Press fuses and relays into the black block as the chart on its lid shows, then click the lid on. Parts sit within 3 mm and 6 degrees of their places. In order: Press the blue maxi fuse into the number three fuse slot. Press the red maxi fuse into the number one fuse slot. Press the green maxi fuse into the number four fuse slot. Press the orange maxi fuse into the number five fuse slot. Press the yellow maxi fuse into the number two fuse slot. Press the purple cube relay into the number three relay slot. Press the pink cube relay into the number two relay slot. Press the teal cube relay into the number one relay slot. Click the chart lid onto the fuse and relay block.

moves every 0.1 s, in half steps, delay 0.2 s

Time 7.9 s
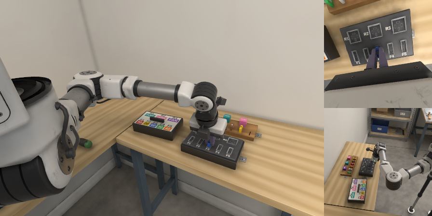C529 R534609383518594529585500447007e437549388

hold
R500492500503500499519
hold
hold
hold
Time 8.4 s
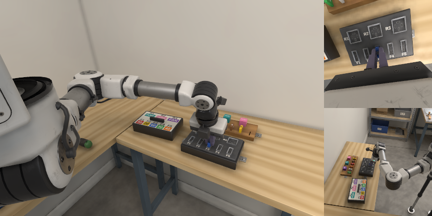C529 R534609383517594528585500447007e437548388

hold
hold
hold
hold
R500494500
R501476503
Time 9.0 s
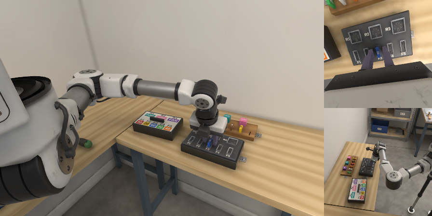C529 R534607383518594529585500447026e437548388

R514466521
R533472553
R550484578
R555498589
R557504590500500500500
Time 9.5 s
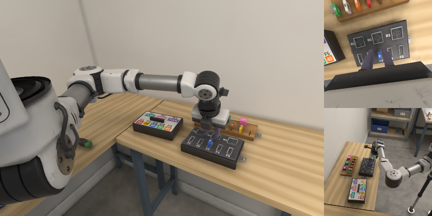C529 R538602388517594529585500447026e439545389

R556506592
R553510584500502500500
R546518573
R532526551
R516528526
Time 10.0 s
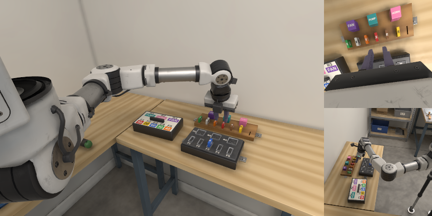C529 R552602412517595527585501447026e453545389

R506522510
hold
R500504500
hold
hold
